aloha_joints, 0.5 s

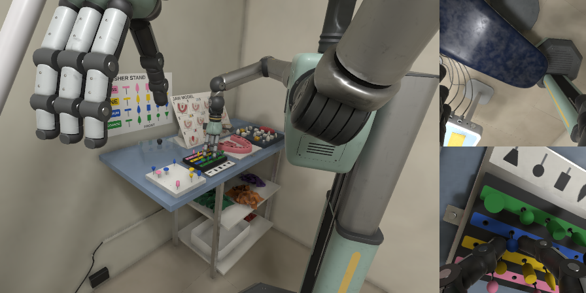R joints 102 67 -119 116 -69 2 44, 427 -335 60, -2 10 -99, -6 99 10, 10, tips 0 -15 145, 23 83 143, 0 12 147, -23 82 143. L joints 16 147 -3 112 -83 57 -165, 319 460 457, 0 0 -100, 0 -100 0, 126, tips 0 76 145, 23 -74 147, 0 -74 147, -23 -74 147. Torso joints 773. Base. Camera 164 676 520, 21 -90 -39, -97 -25 7
[0.284, 2.558, -0.045, 1.954, -1.456, 0.996, -2.872, 1.00, 0.000, 0.076, 0.145, 0.023, -0.074, 0.147, 0.000, -0.074, 0.147, -0.023, -0.074, 0.147, 1.787, 1.171, -2.074, 2.032, -1.198, 0.026, 0.765, 0.08, 0.000, -0.015, 0.145, 0.023, 0.083, 0.143, 0.000, 0.012, 0.147, -0.023, 0.082, 0.143, 0.773, 0.000, 0.000, 0.000]

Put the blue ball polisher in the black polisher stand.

[0.284, 2.558, -0.044, 1.954, -1.456, 0.997, -2.873, 1.00, 0.000, 0.076, 0.145, 0.023, -0.074, 0.147, 0.000, -0.074, 0.147, -0.023, -0.074, 0.147, 1.787, 1.171, -2.074, 2.031, -1.197, 0.026, 0.764, 0.12, 0.000, -0.019, 0.145, 0.023, 0.082, 0.143, 0.000, 0.016, 0.147, -0.023, 0.082, 0.143, 0.773, 0.000, 0.000, 0.000]
